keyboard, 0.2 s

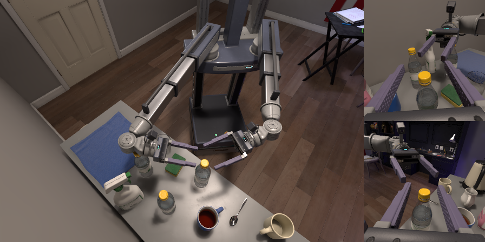R 28 613 280, 98 15 -15, -16 0 -99, 52. L 94 613 281, -93 15 -35, -35 0 94, 80. Camera 868, -2 81 58, 100 2 0

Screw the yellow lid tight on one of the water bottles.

R> d1 f2 s1 L> d1 f10 i1 l2
